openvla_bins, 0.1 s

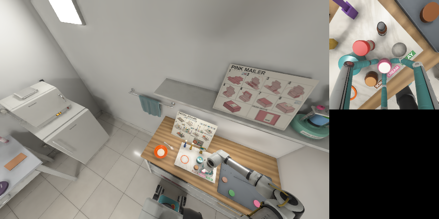R 356 563 1013, -2 67 74, -20 73 -66, 42, tips 0 -26 199, 24 14 200, -24 14 200. Base. Camera 1164, -1 -67 -74

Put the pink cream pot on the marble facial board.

128 128 127 128 128 128 67 128 127 128 129 128 128 127 129 128 128 128 128
